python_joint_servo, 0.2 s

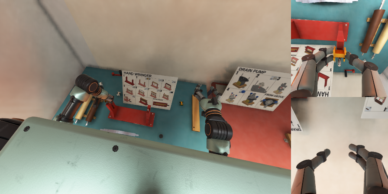R joints -29 4 137 0 -30 -89, 482 -241 398, 98 2 -19, -3 100 -6, 46, tips 0 -32 146, 12 31 147, -12 31 147. L joints -11 33 126 31 -100 -71, 383 323 244, 17 -1 -99, 0 100 -1, 25, tips 0 21 145, 12 -21 146, -12 -21 146. Torso joints 916. Base. Camera 116 13 860, 48 9 -87, 19 -98 0
right.servo_j([-0.501, 0.069, 2.399, -0.009, -0.517, -1.561])
right.gripper.move(0.046)
right.move_thumb(0.000, -0.032, 0.146)
right.move_index(0.012, 0.031, 0.147)
right.move_middle(-0.012, 0.031, 0.147)
left.servo_j([-0.190, 0.573, 2.196, 0.549, -1.742, -1.244])
left.gripper.move(0.025)
left.move_thumb(0.000, 0.021, 0.145)
left.move_index(0.012, -0.021, 0.146)
left.move_middle(-0.012, -0.021, 0.146)
torso.move(0.916)
base.move(0.000, 0.000, 0.000)

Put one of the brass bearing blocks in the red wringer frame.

right.servo_j([-0.501, 0.070, 2.399, -0.009, -0.516, -1.559])
right.gripper.move(0.047)
right.move_index(0.012, 0.032, 0.147)
right.move_middle(-0.012, 0.032, 0.147)
left.servo_j([-0.199, 0.551, 2.178, 0.523, -1.723, -1.265])
left.gripper.move(0.010)
left.move_thumb(0.000, 0.007, 0.140)
left.move_index(0.012, -0.010, 0.143)
left.move_middle(-0.012, -0.010, 0.143)
